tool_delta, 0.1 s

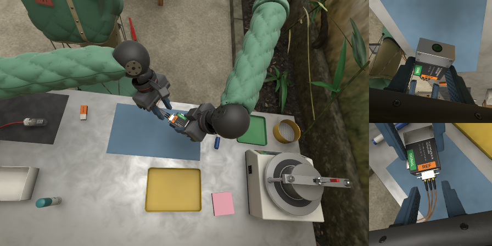R 12 550 242, 43 86 -26, -53 0 -85, 36. L 76 553 205, -43 87 26, -53 0 -85, 50. Camera 693, 13 93 34, 99 -14 0

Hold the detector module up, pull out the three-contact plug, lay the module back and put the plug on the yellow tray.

R500500509499499500498 L500500500500500500490
